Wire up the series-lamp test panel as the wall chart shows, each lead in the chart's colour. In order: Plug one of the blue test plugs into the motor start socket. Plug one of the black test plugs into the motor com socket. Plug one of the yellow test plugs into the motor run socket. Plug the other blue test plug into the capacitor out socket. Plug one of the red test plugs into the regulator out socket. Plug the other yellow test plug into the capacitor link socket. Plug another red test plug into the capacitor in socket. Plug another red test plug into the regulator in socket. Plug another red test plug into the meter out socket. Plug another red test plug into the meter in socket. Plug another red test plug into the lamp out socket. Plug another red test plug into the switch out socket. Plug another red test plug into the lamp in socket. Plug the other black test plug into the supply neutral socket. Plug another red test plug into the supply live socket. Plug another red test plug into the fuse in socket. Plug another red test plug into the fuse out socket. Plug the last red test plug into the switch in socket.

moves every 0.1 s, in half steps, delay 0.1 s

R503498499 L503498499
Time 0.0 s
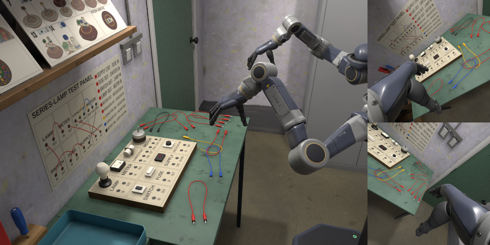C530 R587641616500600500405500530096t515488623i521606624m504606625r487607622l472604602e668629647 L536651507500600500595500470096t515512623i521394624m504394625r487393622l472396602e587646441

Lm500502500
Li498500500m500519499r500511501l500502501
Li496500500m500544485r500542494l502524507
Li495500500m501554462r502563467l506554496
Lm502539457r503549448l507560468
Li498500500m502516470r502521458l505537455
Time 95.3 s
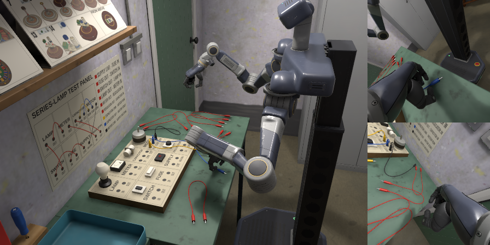C530 R504682657500600500401500487010t517529606i518565608m506543574r490540567l479539560e588681663 L527715521500600500431500428010t518471607i517435608m506457574r490460566l478461559e554666446

L509510506500502500500
L514524508500504500500
L510528506
L504526501
L502520501
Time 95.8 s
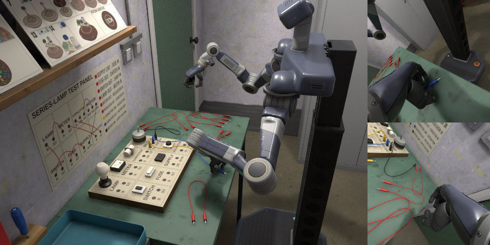C530 R504681657500600500401500487010t517529606i518565608m506543574r490540567l479539560e588681663 L528721523500600500429501429010t518471607i517435607m506457574r490460566l478461559e554668448

L503514499
hold
hold
Lt500497499i500504499m500500499r500500499l501500499
Lt501491497i502509497m500500497r500500497l501500497
Lt501486494i502513494
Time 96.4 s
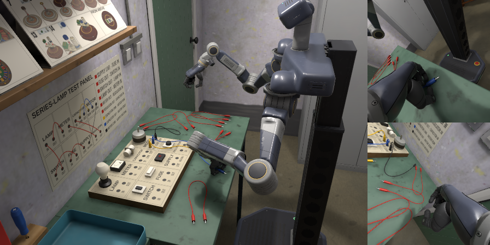C530 R504682657500600500401500487010t517529606i518565608m506543574r490540567l479539560e588681663 L528723523500600500430500429007t518469606i518437606m506457574r490460566l479461559e555669448

Lt501487495i502512495m500500497r500500497l500500497
Lm500500497r500500497
Lt501490496i502510496m500500497r500500497l500500498
Lt501489495i502512495m500500497r500500497l501499498
Li502512494m500500497r500500497l501499498
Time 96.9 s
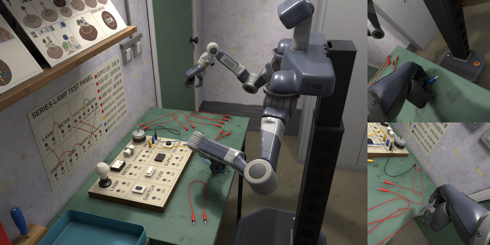C530 R504681657500600500401500487010t517529606i518565608m506543574r490540567l479539560e587681663 L528723523500600501430501429000t518462604i519442606m506457568r490460561l479460555e555669448

Lt501488494i502513493m500500497l500499498
L500498500m500500497r500499498l500500498
L502496501
L502492501t503488493i495510494m500499498r500499498l500499499
L503488499t504487493i494511494r499499499
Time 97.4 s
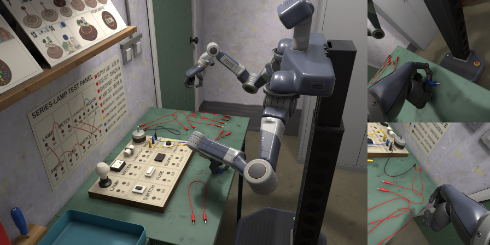C530 R504682657500600500401500487010t517529606i518565608m506543574r490540567l479539560e587681663 L528722523500600500430501429000t515462605i527445606m506457564r490459557l479460552e555669448

hold
Lt506487493i499514492m500499499r500498499
hold
hold
hold
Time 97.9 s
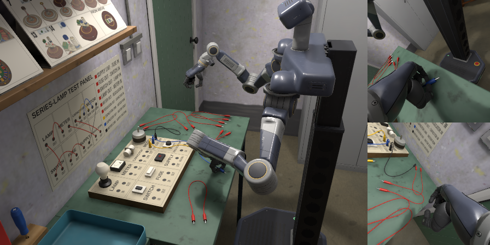C530 R504681657500600500401500487010t517529606i518565608m506543574r490540567l479539560e588681663 L528721523500600500430500429000t519463606i518442608m506455562r490457556l478458551e555669448

hold
L497482501
L490462503
L469444507501496503500e467474502
L447432514505490504500e459470506
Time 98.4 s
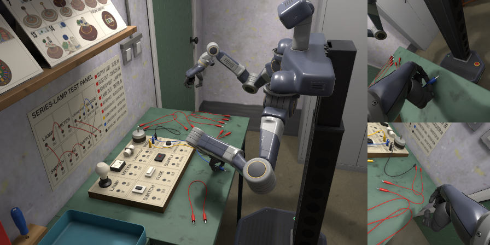C530 R504681656500600500401500487010t517529606i518565608m506543574r490540567l479539560e587681663 L526716523500600501430500429000t519463606i518443608m506455562r490457556l478458551e551666448

L428438519507480509500e467480507
L417454519511468515500e483492506
L417466519512460518500e494500504
L422476519514458520500e501506503
L422484519510458523500e503510503
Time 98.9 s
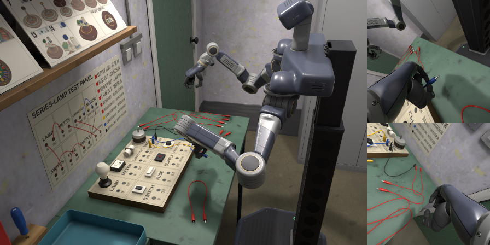C530 R504681656500600500401500487010t517529606i518565608m506543574r490540567l479539560e587681663 L505702529487599507451500413000t519463606i518443608m506455562r490457556l478458551e547663449

L419488520508458524500e498510506
L418490522508458524500e493508508
L420492523506458524500t501486493i503514491r499500500e489510511
L421496521503460525500e484504513
L424498520501462524500e479502515
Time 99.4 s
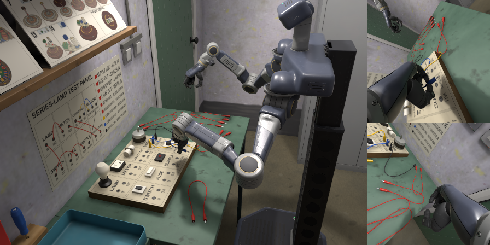C530 R504681657500600500401500487010t517529606i518565608m506543574r490540567l479539560e587681663 L482699534465593504488500401000t519463606i519443608m506455562r490457556l478458551e544665451

L429502517499464523500e476504518
L434504519500466522500e474508522
L441504520498468521500e473508526
L446504517496468520500e471510531
L451506515495470517500
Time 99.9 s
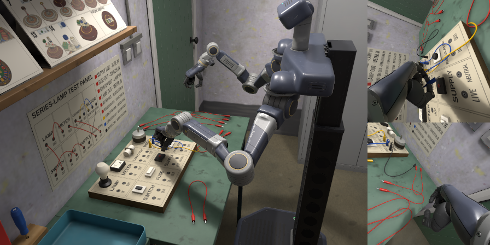C530 R504681657500600500401500487010t517529606i518565608m506543574r490540567l479539560e588681663 L462699539448585489520500402000t519463606i519443608m506455562r490457556l478458551e537666458

L454508514495470517500
L454508514493470519500
L453510516492470516500t501485491
L453512516492472516500
L455516517492474514500
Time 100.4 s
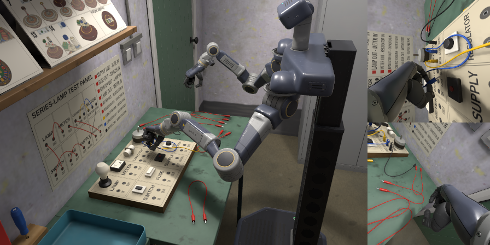C530 R504681657500600500401500487010t517529606i518565608m506543574r490540567l479539560e588681663 L448702542443576469547500412000t519463606i519443608m506455562r490457556l478458551e529672471

L459520516493480512500
L468522515494486509500
L481520510
L491518505499498504500
hold
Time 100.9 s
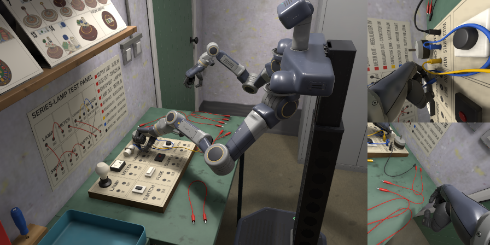C530 R504682657500600500401500487010t517529606i518565608m506543574r490540567l479539560e588681663 L439707545442570458559500419000t518463606i519443608m506455562r490457556l478458551e525674480

hold
L504504501
hold
hold
L504500501
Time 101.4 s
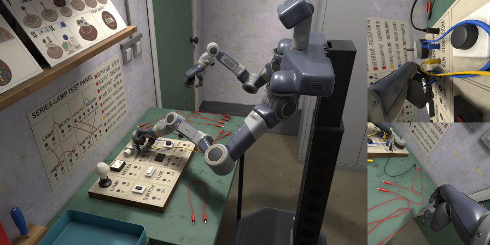C530 R504682657500600500401500487010t517529606i518565608m506543574r490540567l479539560e588681663 L438707546442570458559501419000t517462606i519442608m506455562r490457556l478458551e525675480

L506496502e494490500
L507494505e493490502
L506496507
L506500507
L506504502
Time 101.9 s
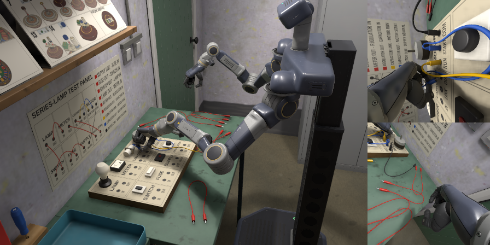C530 R504682657500600500401500487010t517529606i518565608m506543574r490540567l479539560e588681663 L439706547442570458559500419000t517462606i519442608m506455562r490457556l478458551e524673480

L508506501
L511506500
L511508500
L504506500
hold
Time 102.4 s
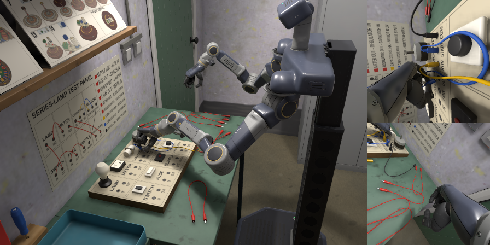C530 R504681657500600500401500487010t517529606i518565608m506543574r490540567l479539560e588681663 L440707547442570458559501419000t517462605i519442608m506455562r490457556l478458551e525675480

hold
L504504500
hold
hold
L506500502t502488494i502512493l500500499
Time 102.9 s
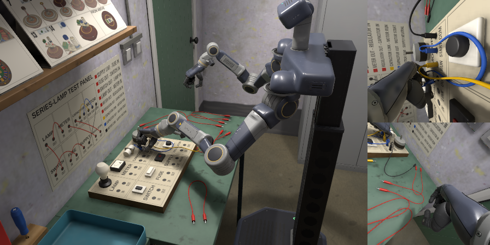C530 R504682657500600500401500487010t517529606i518565608m506543574r490540567l479539560e588681663 L440708547442570458559501419000t517462605i519442608m506455562r490457556l478458551e525675480

L509500504t502490495i502511494
L513498505t502491496i501510495
L516498508t503492496i501509495
L518496509t503492496
L518496509i502508495
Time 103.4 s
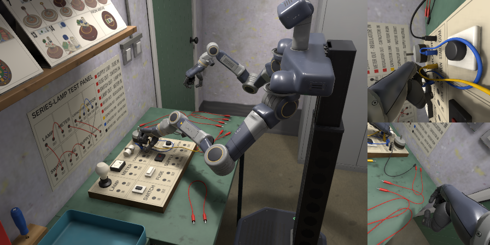C530 R504682657500600500401500487010t517529606i518565608m506543574r490540567l479539560e588681663 L443707549442570458559500419000t516463606i518442608m506455562r490457556l478458551e525675481

L516500508t502493496
L518502509
L514502508t502493497i501508496
hold
L504500500i501508496
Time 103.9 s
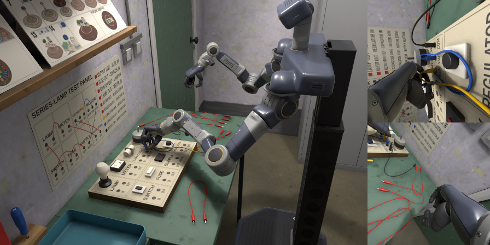C530 R504682657500600500401500487010t517529606i518565608m506543574r490540567l479539560e588681663 L446707551441569458559500419000t517463606i518442609m506455562r490457556l478458550e526676481

hold
hold
L503502499t502489494i502512493m500500501r500500501l501500501
L503508497t503482489i504518488m500500502
L505514498t504479486i505521485m500500501
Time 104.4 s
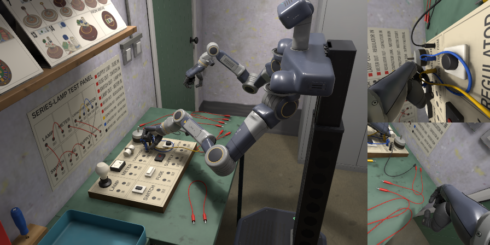C530 R504681657500600500401500487010t517529606i518565608m506543574r490540567l479539560e588681663 L446707551441569458559501419000t517463606i518441609m506455563r490457556l478458551e526677481

L506516496r500500499
L506514496m500500499
L506518496
L505520498
L503520497
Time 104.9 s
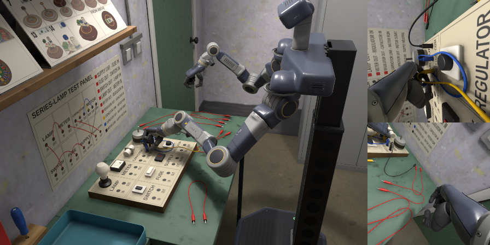C530 R505681657500600500401500487010t517529606i518565608m506543574r490540567l479539560e588681663 L447709551441569458558501419000t515462606i518441609m506455563r490457556l478458551e527678481

L503522497
L503522497
hold
L505520498
L505520498500500500500
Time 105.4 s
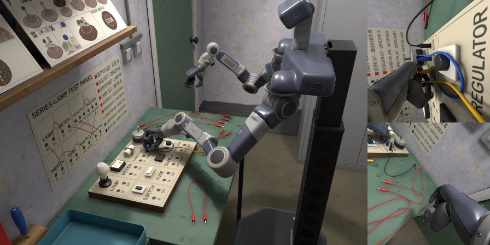C530 R504682657500600500401500487010t517529606i518565608m506543574r490540567l479539560e588681663 L447710551441569459559501419000t515462606i518441609m506455563r490457556l478458551e528679481

hold
hold
hold
R506484491500494500500 L503506499497500497500
R510472485500486500500 L503500499t505485490i504517488m500500502r500500501l500500501
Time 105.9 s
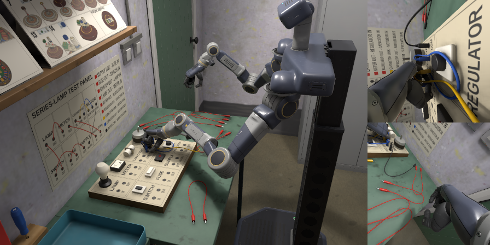C530 R505681656500600500401500486010t517529606i518565608m506543574r490540567l479539560e587680663 L447711551441569459559502419000t515462606i518441609m506455563r490457556l478458551e528679481

R513472477500472500500 L503500499496500499500t503497497i501505495m500501507r500501504l500500503
R516478470500458500500 Lt502507500i500496498m500500508r500502508l500501505
R518486466500450500500 Lt502509502i499494499m500501505r500501505
R518492466500448500500 L503494497t501509502i499494500m500500504r500501504
R518494464500446500500 L504480495t500504500m500500504r500500504l500500502
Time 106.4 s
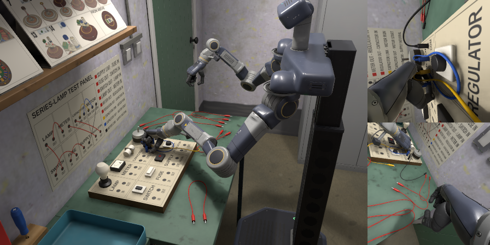C530 R508676649500600501412500453010t517529606i518565608m506543574r490540567l479539560e585677665 L447711551442569458559500419008t517469607i518437608m506456571r490459562l478459556e527679482

R518498464500446500500 L508462497i500499500m500500505r500500505
R521500463500446500500e495480513 L511442498t500499500i500501500m500500503r500500505
R522502459498446499500e503468525 L515428495503498497500m500500501r500501501
R525504458498446499500e503466525 L521432485509496488500m500500499r500500499l501501501
R525508458498446499500e499466519 L526446472514494480500r500500498
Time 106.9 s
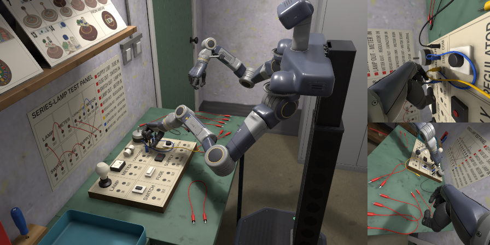C530 R513676639500600500446500416010t517529606i518565608m506543574r490540567l479539560e584671669 L450698550443571458559500419010t518471607i517435608m506456575r490460568l478459558e525674479

R524510456500446500500e496466516 L531458460525490469500
R525512454500446500500e492464514 L533462453532486461500l500501501
R525516452498446499500e487464512 L532464452532488461500
R525518454498446499500e482462508 L526466456531488465500
R525520454500446500500e479462505 L521470463530488467500
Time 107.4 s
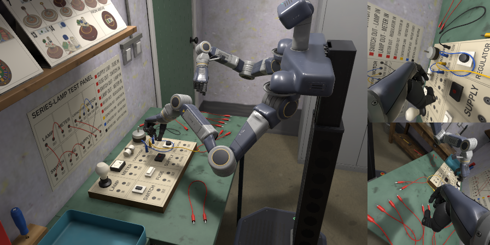C530 R519679627500600500496500400010t517529606i518565608m506543574r490540567l479539560e582661672 L459688539471593475567501425009t518470607i518435608m506456574r490460566l478461559e528671471

R526522454500446500500e474460501 L519474469529490469500
R526524456500446500500e470468495 L517480472525490473500
R525526458500446500500e466474489 L516484476521492478500
R525528458499446497500e462480483 L514488482515494484500
R524530460498446499500e460478480 L511490487508496490500
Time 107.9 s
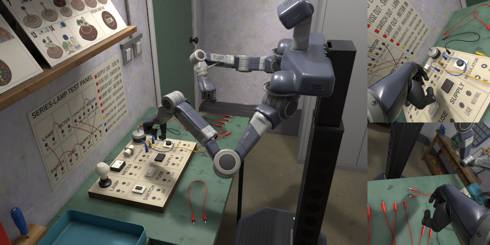C530 R526686615500600500546501411010t517529606i518565608m506543574r490540567l479539560e574653671 L464682532497600497573500432009t518470607i518435608m506456574r490460566l478461560e530671468

R524538460500446500500e461478478 L507494492
R524544460500448500500e460480476
R525558458500450500500e462490472
R525572458500456500500e466512467
R521578468500472500500e477532470 L502498501502500501500
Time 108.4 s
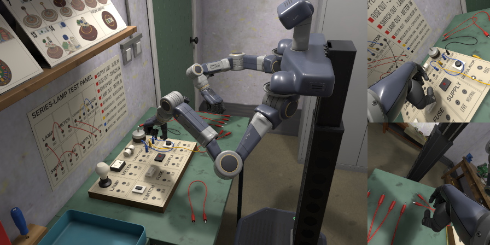C530 R532699603500600500583500444010t517529606i518565608m506543574r490540567l479539560e564650664 L465681531500600499574500433009t518470607i518435608m506456574r490460566l478461560e531671468

R515576478500486500500e491538479
R511558489e498528489 L504498501500500500500
R505536498
R502516501
hold
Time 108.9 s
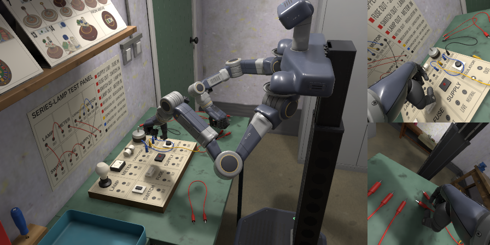C530 R534715599500600501588500452010t517529606i518565608m506543574r490540567l479539560e563657661 L465681531500600500574500433009t518470607i518435608m506456574r490460566l478461560e531672468

hold
hold
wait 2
L503498503
hold
hold
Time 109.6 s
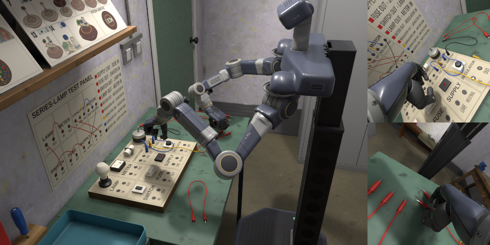C530 R534715599500600500588500452010t517529606i518565608m506543574r490540567l479539560e563657661 L465681531500600500574500433009t518470607i518435608m506456574r490460566l478461560e531672468

hold
R508514497500502500500
R512526492500504500500
R509530493
R505528498
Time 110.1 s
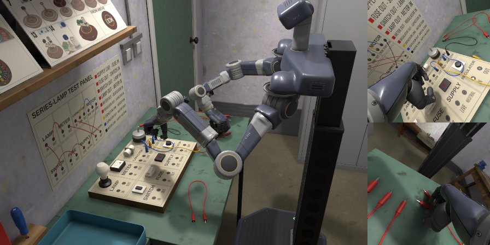C530 R536720598500600500587500451010t517529606i518565608m506543574r490540567l479539560e564659660 L465681531500600500574500433009t518470607i518435608m506456574r490460566l478461560e531672468

R502520501
R502512501
R502506501
hold
hold
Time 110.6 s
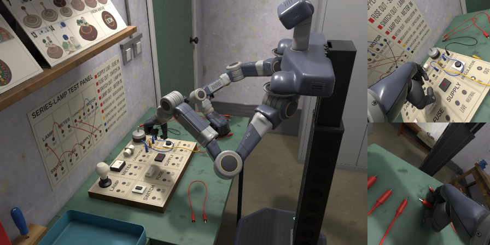C530 R536723598500600500587500450010t517529606i518564607m506543574r490540567l479539560e564661660 L465681531500600500574500433009t518470607i518435608m506456574r490460566l478461560e531672468

hold
Rt500504500i500497501
Rt500505500i500496501
hold
Ri500496500
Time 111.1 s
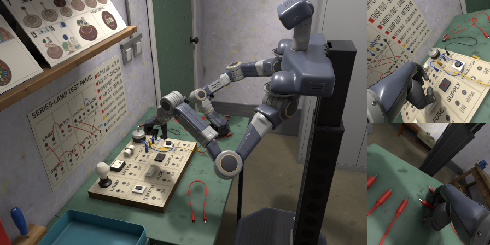C530 R536723597501600500587500451004t517533606i518562607m506543574r490540567l479539560e564661660 L465681531500600500574500433009t518470607i518435608m506456574r490460566l478461560e531672468

Rt500502500i500496500
Ri500496500
Rt500502500i500496501
Rt500500499i500498499r500500499
Rt501506496i501493496m500500498r500500497l500500498
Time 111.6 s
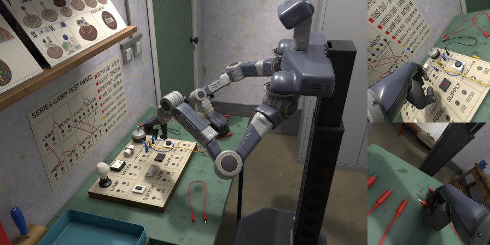C530 R536723597501600500587500451001t517535606i518559607m506543574r490540566l479539560e564661660 L465681531500600500574500433009t518470607i518435608m506456574r490460566l478461560e531672468

Rt502512493i503489493m500500497l501500497
Rt502513493i503488494m500500497r500500497
Rt502513494i502488495m500500497r500500497l501501497
R502498501t502513494m500500497r500500497
R502482501m500500497r500500497l500500498e497486503
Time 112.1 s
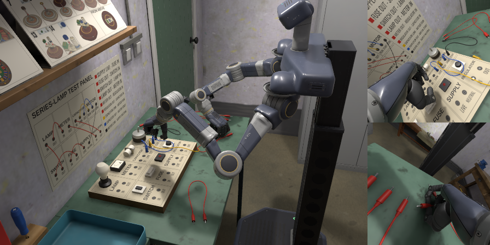C530 R536723598500600500587500450000t516537605i527555606m506543569r490540561l479540555e564661659 L465681531500600500574500433009t518470607i518435608m506456574r490460566l478461560e531672468

R497462497499500502500t504514493i494489494m500500497r500500497l500500498e491478501
R481434482497502503500i495488493m500500497l500500498e481468495
R464416466491502505500t505514492i496487492m500500497r500501498l500501498
R445422453480504512500
R433440441469508518500m500501498r500501498l500501499
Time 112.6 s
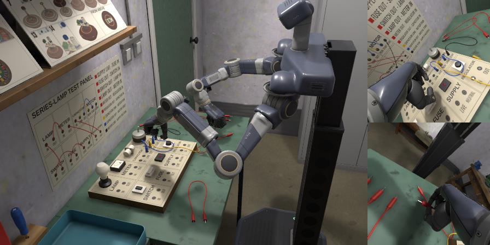C530 R527706591495600493586500449000t518537605i518557608m506543564r491540558l479541552e559654657 L465681531500600500574500433009t518470607i518435608m506456574r490460566l478461560e531672468

R426458437463510522500e483504478
R424472436463510524500e487512478
R422484435462512526500t503514492m500501499r499501499l500501499e489524474
R423492433461512528500e490534470
R424502436463510528500e495538470
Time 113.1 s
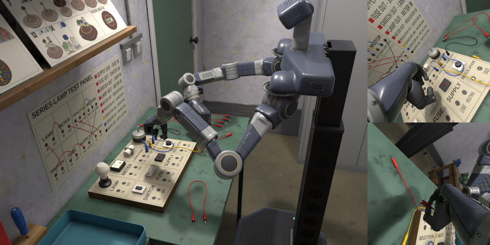C530 R505698571472588461580499440000t519537605i518557608m506545563r490541556l478542551e555659651 L465681531500600500574500433009t518470607i518435608m506456574r490460566l478461560e531672468

R427510439465510529500r500502499e499540470
R437516447468512528500
R447520455470510527500
R458526464477506521500
R470530473486504514500
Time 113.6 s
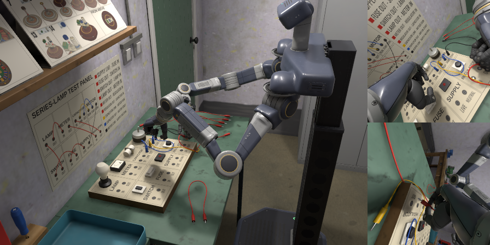C530 R487702557450565443575500434000t519537605i518557608m506545562r490543555l478542551e555670642 L465681531500600500574500433009t518470607i518435608m506456574r490460566l478461560e531672468

R484528485493504508500
R495522496
hold
R504506501
hold
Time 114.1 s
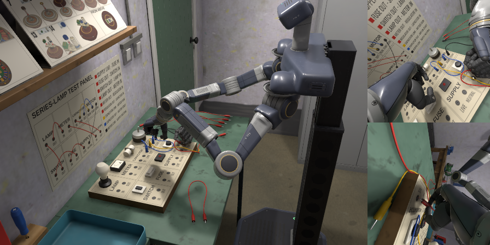C530 R484706555447561442574500433000t519537605i518557608m506545562r490543555l478542551e555673639 L465681531500600500574500433009t518470607i518435608m506456574r490460566l478461560e531672468

hold
R505498504
R506494507t501514493i503485490
R505496509
R503498510
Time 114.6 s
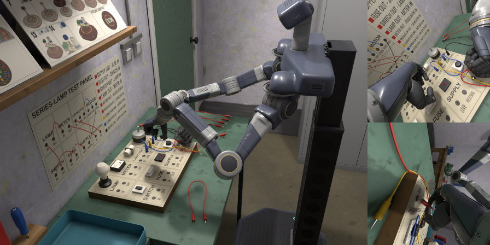C530 R484706555447562442574500433000t519537606i519557608m506545562r490543555l478542551e556673640 L465681531500600500574500433009t518470607i518435608m506456574r490460566l478461560e531672468

R503502508
R502504505
R504504506
R505504509
R505506509e500496504
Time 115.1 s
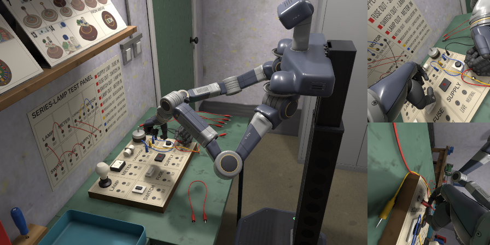C530 R485707557447562442574500433000t518537606i520557608m506545562r490543555l478542551e556673640 L465681531500600500574500433009t518470607i518435608m506456574r490460566l478461560e531672468

R505506504
R503506503
R503506503
hold
R505504504
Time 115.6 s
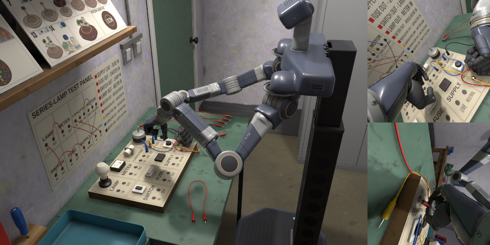C530 R485707557447562442574500433000t517537606i520557608m506545562r490543555l478542551e556672641 L465681531500600500574500433009t518470607i518435608m506456574r490460566l478461560e531671468

Rt504513494i502486490
R508502507t504511495i502487491
R512502509t504510496i502488493
R515502510501500498500t503509496i502489493
R515502512503500497500i502490494
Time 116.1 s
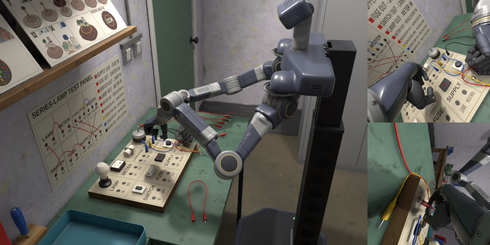C530 R486706558447562442574500433000t517536606i518557608m506545562r490543555l478542551e557673642 L465681531500600500574500433009t518470607i518435608m506456574r490460566l478461560e531671468

R516504515506498496500t504508497
R516504515507498494500i502491494
R514504514507500492500
R515504512509500493500t503508497
R510504508507500494500
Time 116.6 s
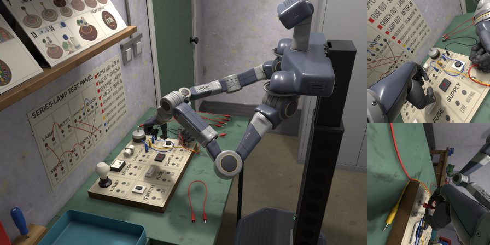C530 R489707561451568446574500433000t518535607i519557607m506545562r490543555l478542551e557671644 L465681532500600500574500432009t518470607i518435608m506456574r490460566l478461560e531671468

Rt502508496i502492496
R504502500
hold
R504502501t500510494
R503506503t501516490i502487492m500500501r500500501l500499501
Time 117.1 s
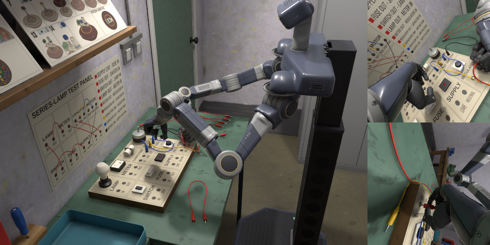C530 R489707561452570447574500433001t518535607i520557607m506545562r490543555l478542551e557670644 L465681531500600500574500433009t518470607i518435608m506456574r490460566l478461560e531671468

R503512503t502522485i503481487
R503514503
R506518502l501501500
R505518504r500500499
R502518505t505520487m500500499
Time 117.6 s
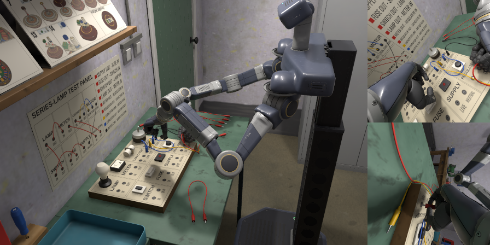C530 R489708561452569447574500433000t514537605i518557608m506545563r490543556l478542551e557671644 L465681531500600500574500433009t518470607i518435608m506456574r490460566l478461560e531671468

R502518505
R502520505
R500518504502500501500
R503518503
R502518505
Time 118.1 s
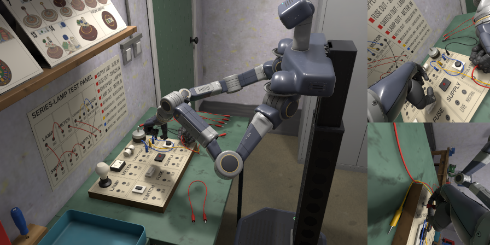C530 R489709560452569447574500433000t511538605i518557607m506545562r490543556l478542551e557672643 L465681531500600500574500433009t518470607i518435608m506456574r490460566l478461560e531671468

R502518505
hold
R502516507
hold
hold
